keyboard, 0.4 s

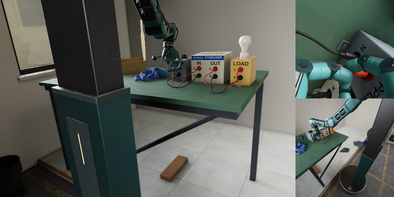R 144 231 1256, 26 89 37, 51 -45 73, 0, tips 0 2 126, 8 5 139, -8 5 139. Base. Camera 305, -2 30 95, 100 8 0

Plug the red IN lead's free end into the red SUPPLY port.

> d2 w2 z17 thumb 0 1 1 index -1 -1 -1 middle 1 -1 0
